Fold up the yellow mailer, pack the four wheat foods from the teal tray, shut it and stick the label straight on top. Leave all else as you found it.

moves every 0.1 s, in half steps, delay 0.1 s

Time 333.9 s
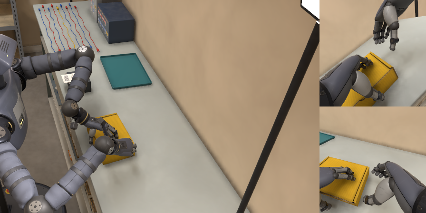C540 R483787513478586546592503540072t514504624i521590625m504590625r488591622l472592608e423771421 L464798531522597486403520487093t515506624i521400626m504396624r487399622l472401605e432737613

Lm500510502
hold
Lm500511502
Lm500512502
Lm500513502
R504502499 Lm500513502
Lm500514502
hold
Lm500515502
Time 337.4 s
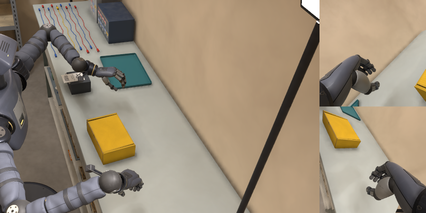C540 R494780454505600507551491586022t515528624i521565625m504565626r488566621l472568609e411763411 L475773607561579496421561506030t515476624i521431625m504431625r487430622l472428609e374744672

hold
hold
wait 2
R498498501
hold
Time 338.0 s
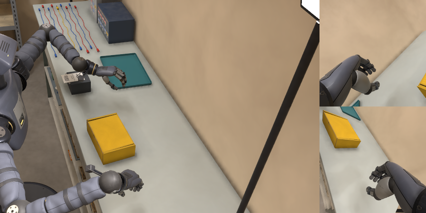C540 R494780454505600507551491586022t515528624i521565625m504565626r488566621l472568609e411763411 L475773607561579496421562505030t515476624i521431625m504431625r487430622l472428609e374744672

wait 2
R500498500 B500500502
B500500510
B500500522
L499500502 B500500535
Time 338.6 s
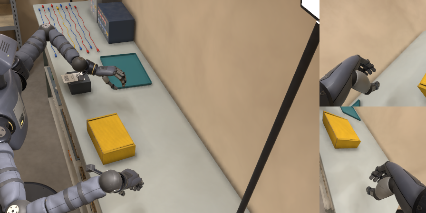C540 R495780455505600508550491586022t515528624i521565625m504565626r488566621l472568609e413763411 L475773608561579496421561505030t515476624i521431625m504431625r487430622l472428609e372744672

R499500504 L497500505 B500500545
R499500504 B500500555
L499500502 B500500563
R501500502 B500500570
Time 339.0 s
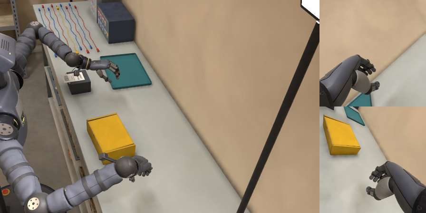C540 R505780479504600508537491593022t515528624i521565625m504565626r488566621l472568609e433763425 L462773627561579505421561493030t515476624i521431625m504431625r487430622l472428609e347744675

L499500502 B500500575
B500500578
R499498502 B500500579
B500500578
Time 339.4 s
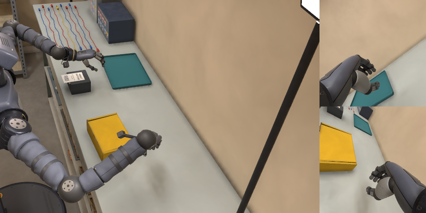C540 R513780517502600509515491598022t515528624i521565625m504565626r488566621l472568609e456763449 L438774651559579519425561475030t515476624i521431625m504431625r487430622l472428609e315744672

B500500576
B500500571
B500500564
R501500498 B500500556
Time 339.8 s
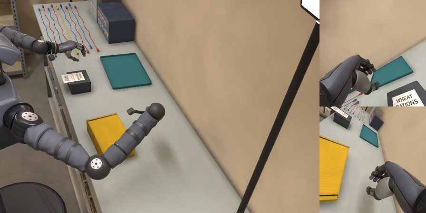C540 R513780554500600509493491599022t515528624i521565625m504565626r488566621l472568609e471763474 L410774669553579531432562460030t515476624i521431625m504431625r487430622l472428609e286744663

B500500547
R501500496 L501500498 B500500537
B500500525
L504500499 B500500512
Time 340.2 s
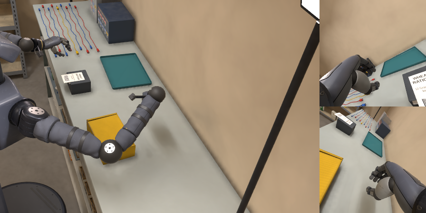C540 R509780576499600509480491598022t515528624i521565625m504565626r488566621l472568609e477763489 L392774677549579538438562451030t515476624i521431625m504431625r487430622l472428609e272744656

R501500496 L504498499 B495500499
B484500484
B468501468
R497494490 L497494490 B455502455
